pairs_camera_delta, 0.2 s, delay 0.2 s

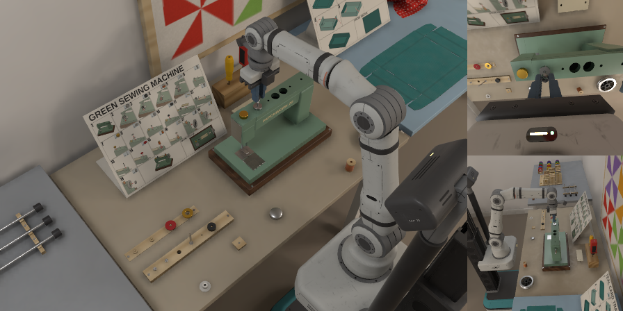R 73 -177 1413, 0 62 79, 76 -51 40, 14. Base. Camera 2079, 0 -61 -79

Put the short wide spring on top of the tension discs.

position x=+0 y=+7 z=+9 grip=-14
